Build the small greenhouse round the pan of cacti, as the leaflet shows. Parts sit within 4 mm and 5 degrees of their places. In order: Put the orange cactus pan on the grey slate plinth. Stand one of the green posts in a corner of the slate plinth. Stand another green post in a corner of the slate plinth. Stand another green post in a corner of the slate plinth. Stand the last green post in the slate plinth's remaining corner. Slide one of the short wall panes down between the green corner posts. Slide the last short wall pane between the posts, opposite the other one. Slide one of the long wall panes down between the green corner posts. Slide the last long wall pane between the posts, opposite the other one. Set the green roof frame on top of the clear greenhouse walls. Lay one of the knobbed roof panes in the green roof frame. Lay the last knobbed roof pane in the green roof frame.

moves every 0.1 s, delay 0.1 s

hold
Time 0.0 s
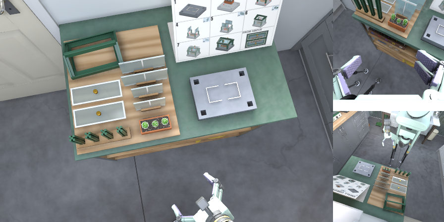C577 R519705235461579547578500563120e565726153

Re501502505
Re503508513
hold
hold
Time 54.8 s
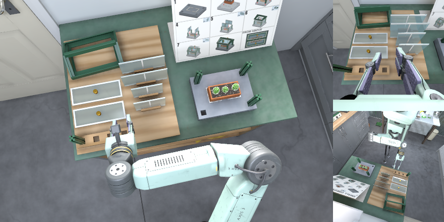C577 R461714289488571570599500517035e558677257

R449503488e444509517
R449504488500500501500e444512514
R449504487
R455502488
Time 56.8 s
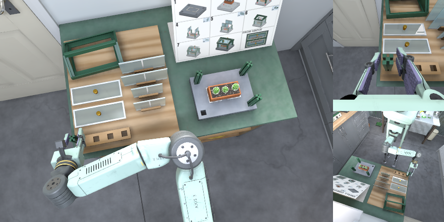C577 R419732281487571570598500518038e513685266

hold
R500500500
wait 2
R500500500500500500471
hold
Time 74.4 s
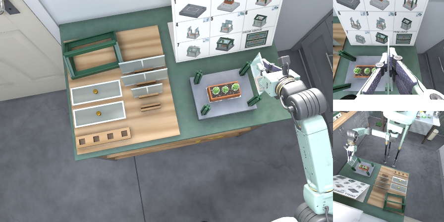C577 R581704334487571570598499519002e609701214

R499502502
R500503501
R500504500
R500505499
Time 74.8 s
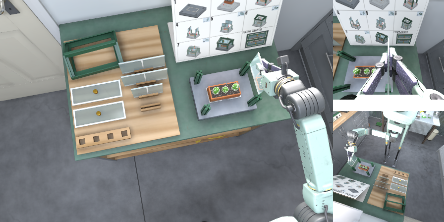C577 R581705335487571570598499519002e609702214

R500504499
hold
hold
hold
R500503499501500500500
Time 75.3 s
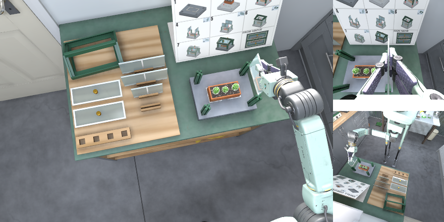C577 R581706335487571570598499519002e609703214

R500509498502501501500
R501518498503501501500
R502525498503500501500
R501530499
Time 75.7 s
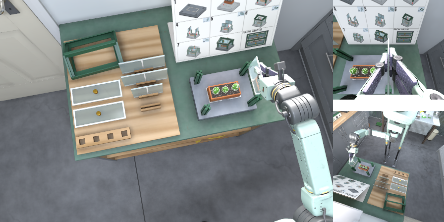C577 R581712334487568572598500518002e610706211

R500531499
R500530499
R500526500
R500518500
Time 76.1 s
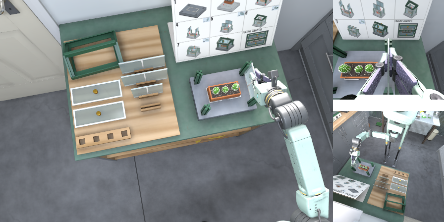C577 R581725334487567573598500518002e611715208

R500511500
R500505500
hold
hold
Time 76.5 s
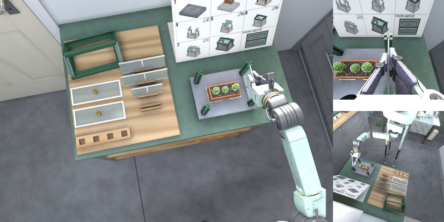C577 R581729334487568572598500518002e612718207

R500500500500500500514
hold
hold
hold
hold
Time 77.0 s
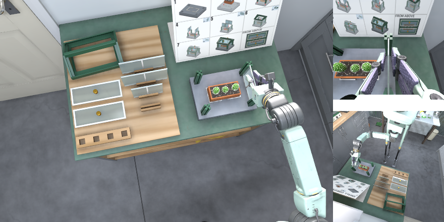C577 R581729334487568572598500518019e612718207

hold
hold
hold
R500495500
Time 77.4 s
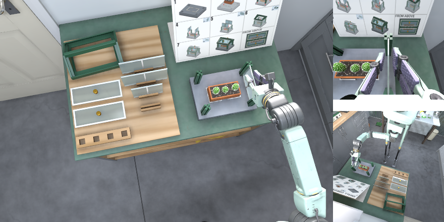C577 R581729334487568572598500518020e612718207

R500487500
R500476500
R499468500
R494469499500497500500
